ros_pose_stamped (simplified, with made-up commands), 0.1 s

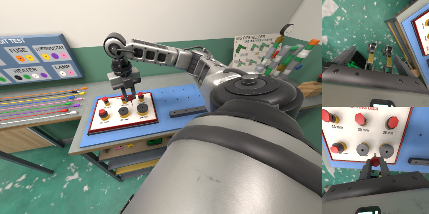R 417 -277 901, 0 0 -100, -40 -92 1, 24. L 361 136 1057, 0 0 -100, 0 -100 0, 110. Base. Head -53 46. Camera 88 -65 1215, 42 -56 -72, -80 -60 0
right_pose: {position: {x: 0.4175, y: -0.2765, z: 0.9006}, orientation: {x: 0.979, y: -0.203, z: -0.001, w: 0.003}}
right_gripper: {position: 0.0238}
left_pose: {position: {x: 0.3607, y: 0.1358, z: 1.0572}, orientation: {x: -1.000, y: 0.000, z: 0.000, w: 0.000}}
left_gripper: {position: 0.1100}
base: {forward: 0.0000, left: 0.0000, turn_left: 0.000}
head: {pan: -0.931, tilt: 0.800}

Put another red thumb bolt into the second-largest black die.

right_pose: {position: {x: 0.4417, y: -0.2528, z: 0.8978}, orientation: {x: 0.992, y: -0.127, z: 0.000, w: 0.001}}
right_gripper: {position: 0.0008}
left_pose: {position: {x: 0.3605, y: 0.1357, z: 1.0573}, orientation: {x: -1.000, y: 0.000, z: 0.000, w: 0.000}}
base: {forward: -0.0001, left: 0.0000, turn_left: 0.000}
head: {pan: -0.929, tilt: 0.800}
